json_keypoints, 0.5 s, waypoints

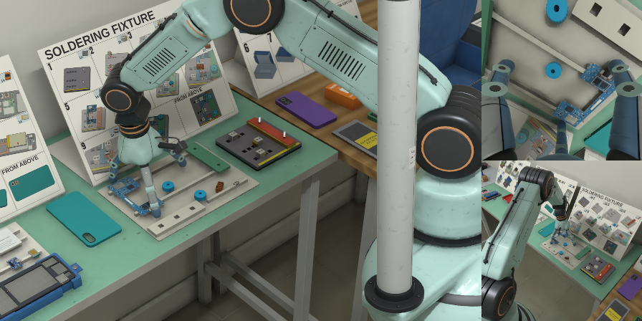R 516 216 821, 0 -17 -99, 0 99 -17, 142, tips 0 -85 145, 73 42 145, -74 42 145. Base. Camera -574 972 1841, 59 -55 -59, -68 -74 1
{"arm": {"points": [516.7, 236.4, 939.7, 516.1, 136.2, 835.1, 516.8, 296.0, 807.7], "thumb": [0.0, -84.8, 145.3], "index": [73.3, 42.1, 145.5], "middle": [-73.9, 42.3, 144.9]}, "base": [0.0, 0.0, 0.000]}

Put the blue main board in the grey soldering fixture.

{"arm": {"points": [517.2, 240.1, 939.5, 516.0, 146.7, 834.4, 516.7, 291.2, 808.5], "thumb": [0.0, -76.0, 148.8], "index": [64.0, 37.3, 149.2], "middle": [-66.7, 38.6, 147.5]}, "base": [-0.3, 0.2, 0.000]}
